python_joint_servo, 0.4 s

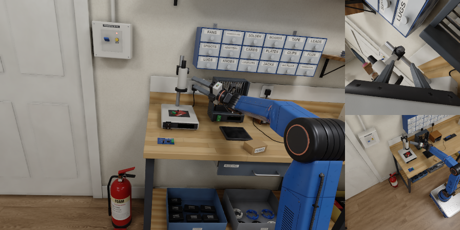R joints 87 7 98 117 49 -62, 491 -854 226, 71 -69 17, -28 -49 -83, 57. Camera 710 260 508, -9 -91 -40, -99 6 8
arm.servo_j([1.526, 0.118, 1.710, 2.044, 0.864, -1.085])
arm.gripper.move(0.057)

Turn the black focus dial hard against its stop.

arm.servo_j([1.476, 0.226, 1.647, 2.413, 0.967, -1.177])
